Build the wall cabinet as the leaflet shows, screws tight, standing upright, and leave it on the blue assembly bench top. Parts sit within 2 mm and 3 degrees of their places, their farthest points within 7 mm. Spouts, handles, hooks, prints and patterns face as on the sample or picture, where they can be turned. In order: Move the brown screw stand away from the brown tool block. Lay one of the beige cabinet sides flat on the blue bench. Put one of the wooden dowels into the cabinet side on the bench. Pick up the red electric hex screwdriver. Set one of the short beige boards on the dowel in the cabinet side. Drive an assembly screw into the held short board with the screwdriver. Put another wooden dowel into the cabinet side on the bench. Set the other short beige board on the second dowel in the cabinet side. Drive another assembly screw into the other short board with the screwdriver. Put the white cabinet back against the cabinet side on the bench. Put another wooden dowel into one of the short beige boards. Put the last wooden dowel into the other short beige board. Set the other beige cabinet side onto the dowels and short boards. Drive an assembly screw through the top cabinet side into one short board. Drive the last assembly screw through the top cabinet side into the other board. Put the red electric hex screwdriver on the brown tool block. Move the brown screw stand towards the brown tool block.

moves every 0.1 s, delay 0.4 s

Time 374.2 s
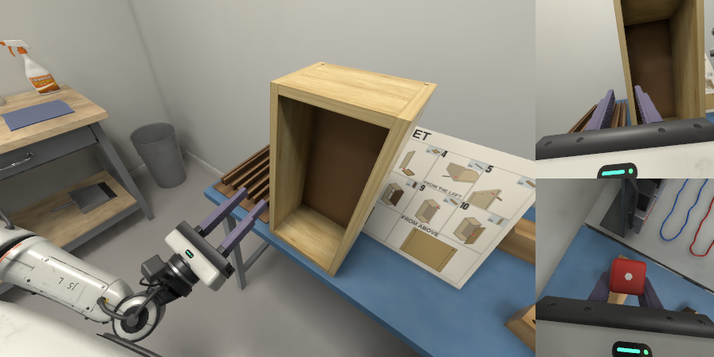C542 R686596305539591491468505405042e621530246 L492582326563482575577500436044e386562292

R478451500502503502500 L451488518
R477454496503505503500 L462490513
R474467488504509506500 L479494507e496493482
R470483481506513509500 Le498499493
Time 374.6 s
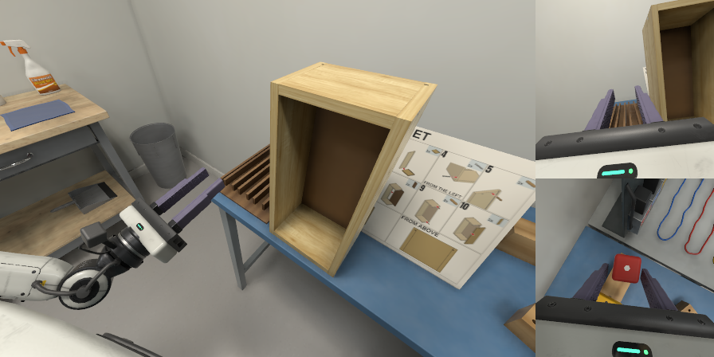C542 R682586306540591492468506405080e621526245 L468576336564482575576500435044e370543273

R467502474507516510500
R464518470508518511500
R462529468507520511500
R463535468506520511500
